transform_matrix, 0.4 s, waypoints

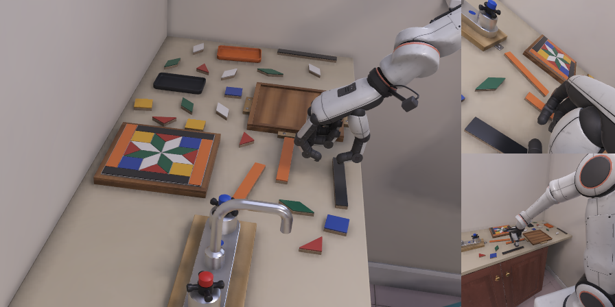R 594 245 41, -1 -1 -100, 96 28 -1, 15, tips 24 41 155, 24 92 156, 9 62 106, -14 57 94, -30 55 85. Base. Camera 395 1387 768, 29 -79 -54, -92 -39 7
matrix: -0.285 0.959 -0.006 0.594 0.959 0.285 -0.006 0.245 -0.004 -0.007 -1.000 0.041; gripper: 0.015; thumb: 0.024 0.041 0.155; index: 0.024 0.092 0.156; middle: 0.009 0.062 0.106; ring: -0.014 0.057 0.094; little: -0.030 0.055 0.085
base: 0.000 0.000 0.000

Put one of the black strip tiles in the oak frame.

matrix: -0.293 0.956 -0.004 0.560 0.956 0.293 0.001 0.261 0.002 -0.003 -1.000 0.015; gripper: 0.016; thumb: 0.024 0.040 0.155
